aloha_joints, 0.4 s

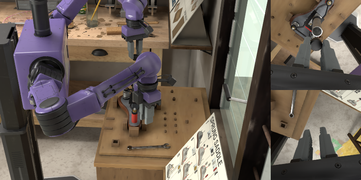R joints 149 79 46 119 64 120 -29, 410 -351 1037, 0 0 -100, 42 -91 0, 19. L joints 141 9 69 91 110 99 -33, 406 -42 1129, 1 -1 -100, -95 -32 -1, 24. Torso joints 723. Base. Camera 245 -1369 1793, 10 84 -53, 99 -12 1
[2.456, 0.157, 1.200, 1.581, 1.913, 1.724, -0.576, 0.25, 2.598, 1.373, 0.800, 2.074, 1.121, 2.102, -0.509, 0.20, 0.723, 0.000, 0.000, 0.000]

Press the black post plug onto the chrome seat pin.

[2.411, 0.238, 1.238, 1.679, 1.914, 1.538, -0.440, 0.15, 2.598, 1.374, 0.799, 2.074, 1.120, 2.102, -0.510, 0.20, 0.723, 0.000, 0.000, 0.000]
